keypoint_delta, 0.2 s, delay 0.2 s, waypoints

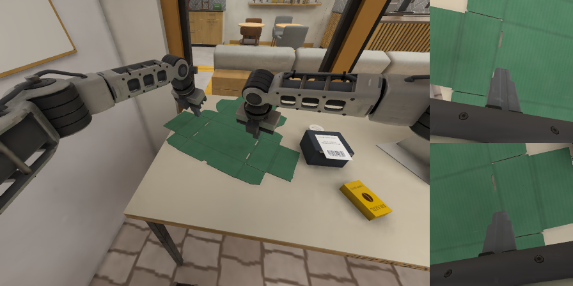R 139 346 413, 20 92 33, 85 0 -53, 0. L -69 347 548, 21 92 33, 84 0 -54, 0. Base. Head 5 43. Camera 447, 0 68 73, 100 0 0

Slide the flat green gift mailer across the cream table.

R492573499500501500500501500 L491573496499500500499500500 B500500500 E500500
